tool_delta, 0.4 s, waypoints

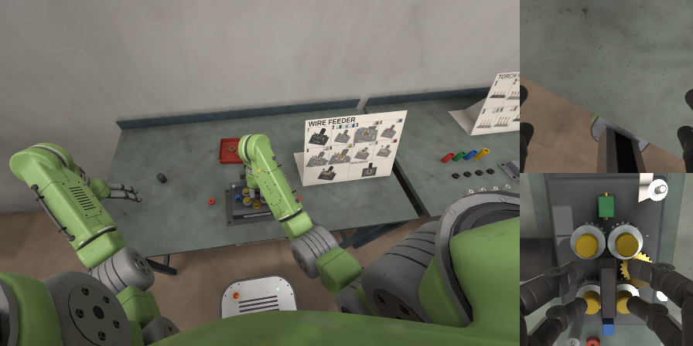R -14 702 361, 0 100 0, 14 0 -99, 35, tips 19 -26 147, 18 26 146, -18 26 147, -18 -26 147. L -472 622 254, 0 100 0, 80 0 61, 126, tips 18 74 147, 18 -74 147, -18 -74 147, -18 74 147. Base. Head -8 58. Camera 830, 0 85 53, 100 0 0

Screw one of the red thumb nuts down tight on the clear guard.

R509500482500500492500t500501500i500500500m500500499r500500500 L500500500 B500500500 E499499
